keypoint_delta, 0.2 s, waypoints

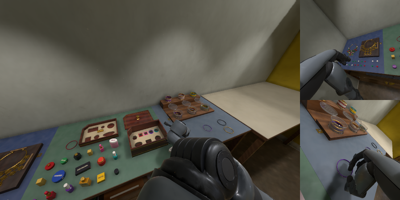R 222 620 463, -1 100 1, 74 0 67, 4, tips 18 32 107, 25 61 109, 6 43 74, -13 40 66. L -558 261 -83, 0 100 0, 87 0 -50, 96, tips 17 13 122, 29 -106 123, 6 -107 125, -18 -107 121. Base. Head -60 33. Camera 644, 0 55 84, 100 0 0

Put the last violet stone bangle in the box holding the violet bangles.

R499530502498499495504500502t499499500i500499500m500500500r500500500 L500500501 B500500500
